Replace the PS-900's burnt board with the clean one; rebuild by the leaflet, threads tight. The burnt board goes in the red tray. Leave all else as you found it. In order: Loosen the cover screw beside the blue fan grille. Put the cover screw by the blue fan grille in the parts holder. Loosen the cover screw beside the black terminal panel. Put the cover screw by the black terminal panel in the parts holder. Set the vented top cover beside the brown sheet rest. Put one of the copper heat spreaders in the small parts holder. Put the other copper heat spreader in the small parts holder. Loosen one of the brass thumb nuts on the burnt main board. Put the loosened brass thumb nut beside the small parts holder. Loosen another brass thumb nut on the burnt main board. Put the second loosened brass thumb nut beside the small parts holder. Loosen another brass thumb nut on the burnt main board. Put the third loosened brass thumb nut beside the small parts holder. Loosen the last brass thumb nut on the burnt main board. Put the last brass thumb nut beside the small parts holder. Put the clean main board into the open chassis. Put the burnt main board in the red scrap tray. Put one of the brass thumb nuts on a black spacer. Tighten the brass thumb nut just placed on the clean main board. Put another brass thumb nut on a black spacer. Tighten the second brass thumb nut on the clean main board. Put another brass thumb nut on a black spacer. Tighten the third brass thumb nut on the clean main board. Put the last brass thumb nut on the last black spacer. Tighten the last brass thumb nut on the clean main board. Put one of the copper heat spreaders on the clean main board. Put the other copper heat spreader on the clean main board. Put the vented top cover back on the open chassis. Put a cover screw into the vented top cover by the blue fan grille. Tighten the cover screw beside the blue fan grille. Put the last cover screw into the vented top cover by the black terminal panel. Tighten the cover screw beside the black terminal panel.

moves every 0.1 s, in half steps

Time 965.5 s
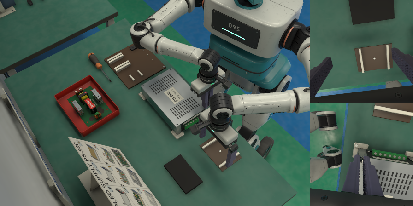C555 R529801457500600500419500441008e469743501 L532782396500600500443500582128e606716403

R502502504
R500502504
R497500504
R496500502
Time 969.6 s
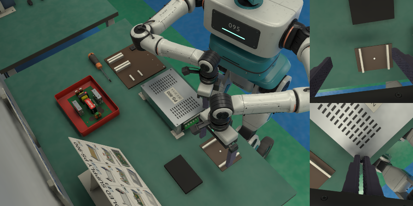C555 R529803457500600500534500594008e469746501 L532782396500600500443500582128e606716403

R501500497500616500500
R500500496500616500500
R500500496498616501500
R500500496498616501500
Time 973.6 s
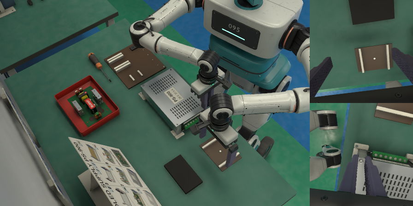C555 R529803457501600500421501438015e469742501 L532782396500600500443500582128e606717403

R500500500500474500500
hold
hold
hold
hold
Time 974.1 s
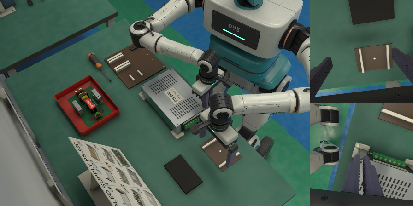C555 R529803457501600500429501429008e469742501 L532782396500600500443500582128e606717403

hold
R499500498499550503500
R499500498499600503500
R500500500500618500500
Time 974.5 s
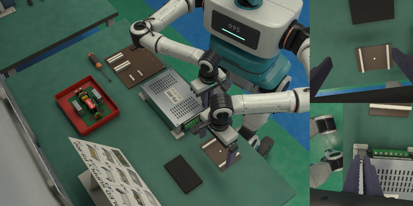C555 R529803457500600500408500460008e469742501 L532782396500600500443500582128e606717403

R500500500500618500500
R500500500500618500500
R500500500500618500500
R500500500500620500500
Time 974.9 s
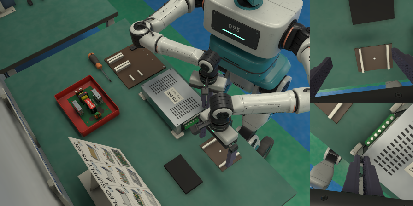C555 R529803457500600500407500536008e469742501 L532782396500600500443500582128e606717403

R500500500500620500500
R502500499500620500500
R502500499500618500500
R502500499498618501500
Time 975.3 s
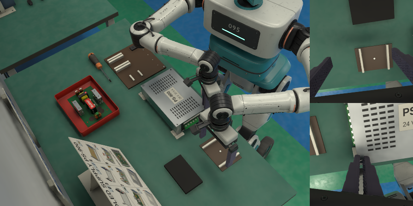C555 R529803457500600501481499598008e469742501 L532782396500600500443500582128e606717403

R502500499497620499500
R502500499499620498500
R501500497499618498500
R501500497498618501500
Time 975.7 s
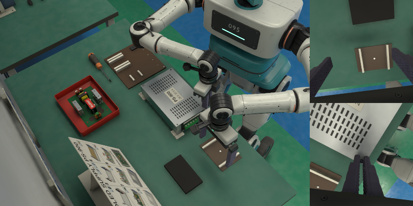C555 R529803457500600500565500576008e469742501 L532782396500600500443500582128e606717403

R501500497498620501500
R501500497498620501500
R501500497500620500500
R500500496500620500500
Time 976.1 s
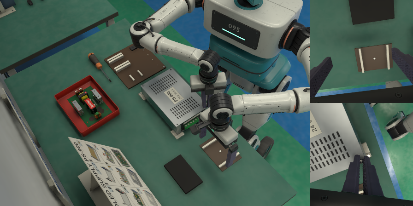C555 R529803457500600501600500496008e469743501 L532782396500600500443500582128e606717403

R500500496498618501500
R500500496498618501500
R498500496498620501500
R498500496498620501500e502508499
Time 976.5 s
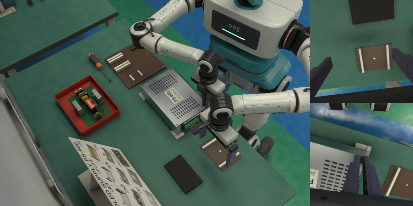C555 R529803457500600501559500420008e469743501 L532782396500600500443500582128e606717403

R498498496498620501500
R498498496498620501500
R499498498500602500510
R499498498500520500507
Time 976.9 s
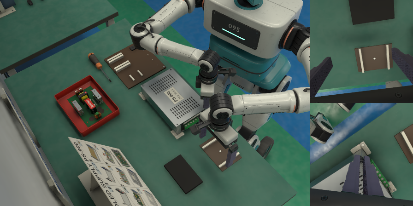C555 R529803457501600500479500402008e469744501 L532782396500600500443500582128e606717403

R499498498500430500500
R499498498498388501500
R499498498498380501500
R498500501500380500500
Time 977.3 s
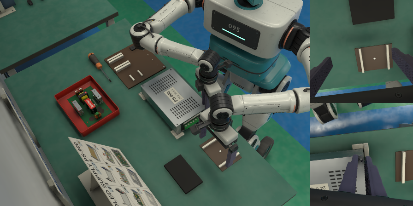C555 R529802457500600500534500406015e469744501 L532782396500600500443500582128e606717403

R500502500500382500500
R500502500500382500500
R500500500500380500500
R500500500500380500500
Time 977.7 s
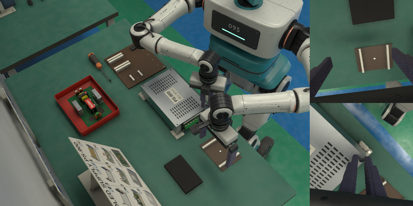C555 R529803457500600500598500479015e469743501 L532782396500600500443500582128e606717403

R500500500500380500500
R500500500500380500500
R500500500499382498500
R500500500499382498500
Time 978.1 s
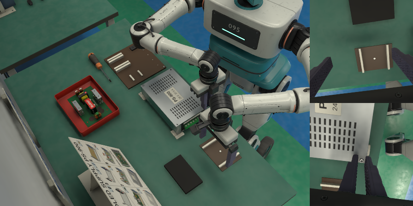C555 R529803457500600500584500555015e469743501 L532782396500600500443500582128e606717403

R500500500500382500500
R500500500500380500500
R500500500500380500500
R500500500500382500500
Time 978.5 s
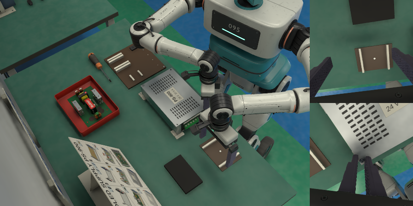C555 R529803457500600500498500600015e469742501 L532782396500600500443500582128e606717403

R500500500500382500500
R500500500500380500500
R500500500500380500500
R500500500500382500500
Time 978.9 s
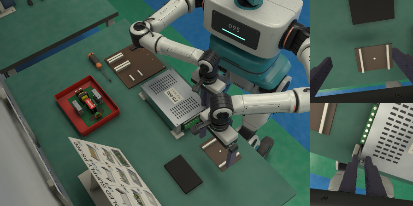C555 R529803457500600500428500569015e469742501 L532782396500600500443500582128e606717403

R500500500500382500500
R500500500500380500500
R500500500500380500500
R500500500500382500500
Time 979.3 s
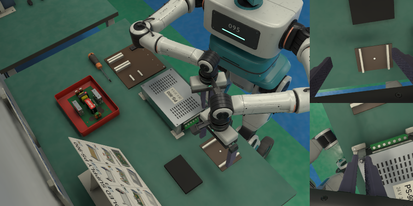C555 R529803457500600500401500487015e469742501 L532782396500600500443500582128e606717403

R500500500498390501485
R498500501498430501500
R498500501500474500500
hold
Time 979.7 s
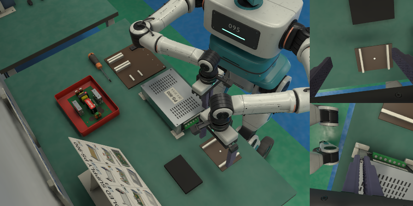C555 R529803457500600500429500430008e469742501 L532782396500600500443500582128e606717403

hold
hold
hold
R500500500501550502500
R500500500501600502500
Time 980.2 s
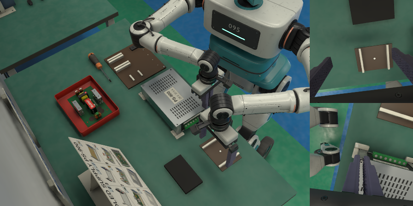C555 R529803457501600500426500433008e469742501 L532782396500600500443500582128e606717403

R500500500500618500500
R500500500500618500500
R500500500500618500500
R500500500500618500500
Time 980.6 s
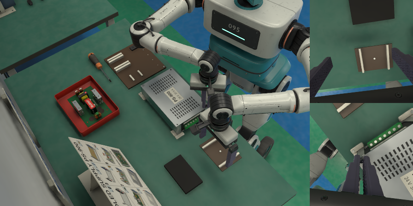C555 R529803457500600500403500525008e469742501 L532782396500600500443500582128e606717403

R500500500500620500500
R500500500500620500500
R502500499500618500500
R502500499500618500500
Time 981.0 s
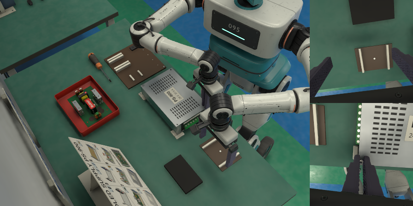C555 R529803457500600500450500586008e469742501 L532782396500600500443500582128e606717403

R502498499500620500500
R502498499498620501500
R502498499497620499500
R501498497497618499500
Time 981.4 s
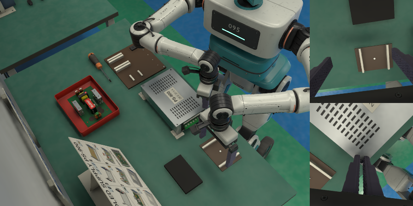C555 R529803457500600500547500588008e469742501 L532782396500600500443500582128e606717403

R501498497500618500500
R501498497500620500500
R501498497498620501500
R501498497498620501500
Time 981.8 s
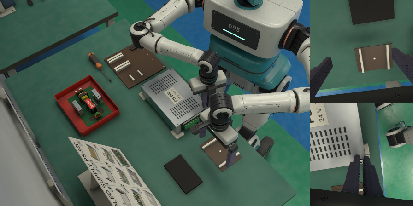C555 R529803457500600501596500530008e469742501 L532782396500600500443500582128e606717403

R500498496498620501500
R500498496498618501500
R500498496498618501500
R498498496498620501500
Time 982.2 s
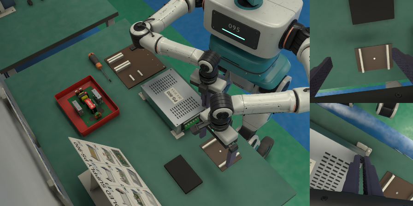C555 R529803457500600501576500435008e469743501 L532782396500600500443500582128e606717403

R498498496498620501500e502508499
R498498496498620501500
R498498496498620501500
R499498498500602500510
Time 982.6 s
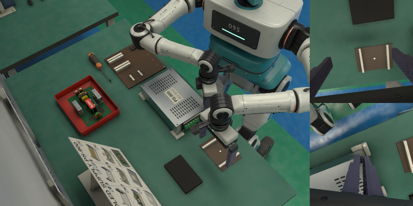C555 R529803457501600500507500400008e469744501 L532782396500600500443500582128e606717403

R499498498500520500507
R497498499501430502500
R497498499498388501500
R500500500500380500500
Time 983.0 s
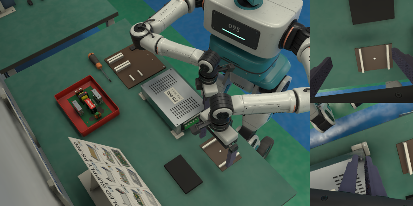C555 R529802457500600500524500403015e469744501 L532782396500600500443500582128e606717403

R500500500500380500500
R500500500500380500500
R500500500500382500500
R500500500500382500500
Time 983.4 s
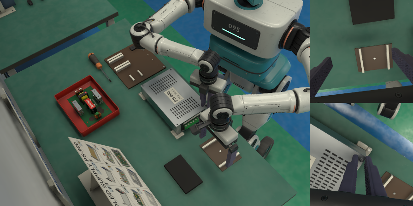C555 R529803457500600500591500458015e469743501 L532782396500600500443500582128e606717403

R500500500500380500500
R500500500500380500500
R500500500499382498500
R500500500499382498500
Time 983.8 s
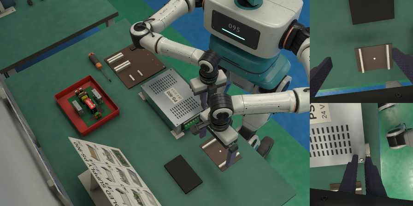C555 R529803457500600500594500535015e469743501 L532782396500600500443500582128e606717403

R500500500500380500500
R500500500500380500500
R500500500500382500500
R500500500500382500500
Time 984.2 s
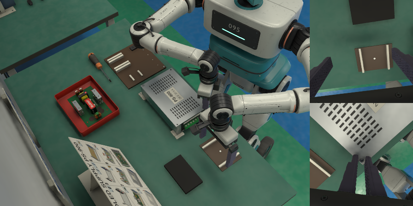C555 R529803457500600500531500595015e469742501 L532782396500600500443500582128e606717403

R500500500500380500500
R500500500500380500500
R500500500500382500500
R500500500500382500500
